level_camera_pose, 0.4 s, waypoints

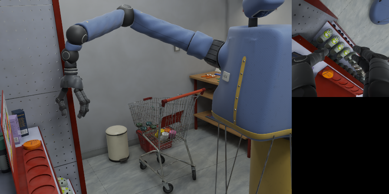R -368 399 1183, -7 99 -11, 94 3 -34, 72, tips 0 -48 177, 15 47 178, -15 47 178. Base. Camera 1589, -2 28 96, 100 6 0
R408600546493599489594503466072t500500500i500500500m500500500 B500500500

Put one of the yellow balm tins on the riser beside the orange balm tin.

R422605580494599486594501467073
